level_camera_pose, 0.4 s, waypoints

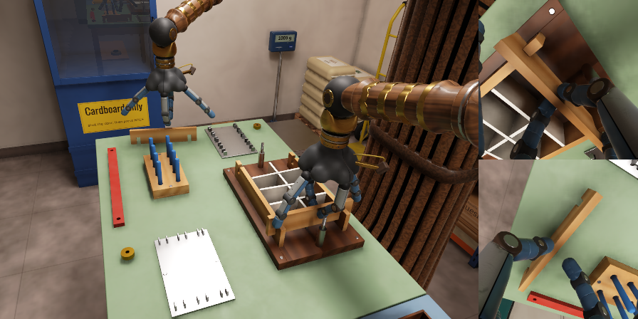R -214 535 1088, 0 100 0, 3 0 -100, 24, tips 0 -22 179, 146 0 157, 0 22 179, -146 0 157. L 214 540 646, -2 100 -3, 46 -2 -89, 5, tips 0 12 177, 121 0 175, 0 -13 178, -116 1 177. Base. Camera 1475, 3 53 84, 100 -5 0
R446634522500600500503500400024t500500500i500500500m500500500r500500500 L554635411498600497546498411005t500500500i500500500m500500500r500500500 B500500500

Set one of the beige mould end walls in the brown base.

Ri501500500r501500501 L554635411499600498546499411000t500472479m499541465
